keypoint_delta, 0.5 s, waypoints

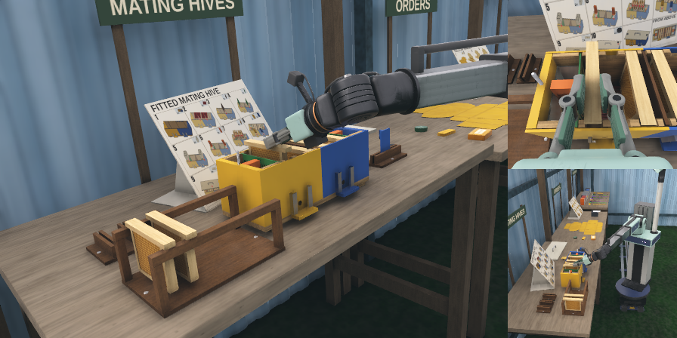R 25 229 882, -60 43 67, 74 0 67, 19. Camera 408, -3 31 95, 100 10 0

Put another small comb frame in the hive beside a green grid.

R500526500514500512486500487
